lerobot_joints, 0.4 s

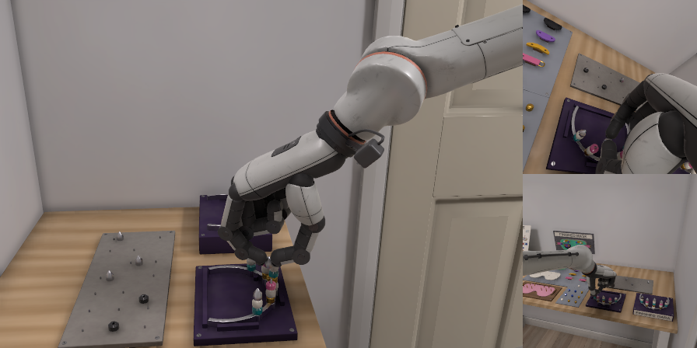R joints 27 -14 126 -19 36 6, 495 -219 71, 1 -1 -100, 82 -57 2, 0, tips 24 53 155, 26 79 157, 9 64 89, -14 60 80, -31 59 73. Torso joints 329. Base. Camera 737 351 440, -35 -87 -36, -93 37 1
{"j1.pos": 26.9, "j2.pos": -14.0, "j3.pos": 125.9, "j4.pos": -19.1, "j5.pos": 35.7, "j6.pos": 5.7, "grip.pos": 0, "thumb_x.pos": 24.1, "thumb_y.pos": 53.1, "thumb_z.pos": 154.6, "index_x.pos": 26.0, "index_y.pos": 79.1, "index_z.pos": 157.3, "middle_x.pos": 9.4, "middle_y.pos": 64.2, "middle_z.pos": 88.6, "ring_x.pos": -14.1, "ring_y.pos": 60.3, "ring_z.pos": 79.9, "little_x.pos": -30.9, "little_y.pos": 59.0, "little_z.pos": 72.6, "t1.pos": 329.5, "forward.pos": 0.0, "left.pos": 0.0, "turn_left.pos": 0.0}

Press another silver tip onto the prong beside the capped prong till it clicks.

{"j1.pos": 27.2, "j2.pos": -14.5, "j3.pos": 126.6, "j4.pos": -16.9, "j5.pos": 36.0, "j6.pos": 2.9, "grip.pos": 0, "thumb_x.pos": 25.4, "thumb_y.pos": 60.6, "thumb_z.pos": 151.4, "index_x.pos": 27.3, "index_y.pos": 71.9, "index_z.pos": 153.7, "middle_x.pos": 9.4, "middle_y.pos": 64.3, "middle_z.pos": 88.5, "ring_x.pos": -14.3, "ring_y.pos": 60.8, "ring_z.pos": 79.6, "little_x.pos": -30.3, "little_y.pos": 58.9, "little_z.pos": 72.6, "t1.pos": 329.5, "forward.pos": 0.2, "left.pos": 0.0, "turn_left.pos": 0.0}
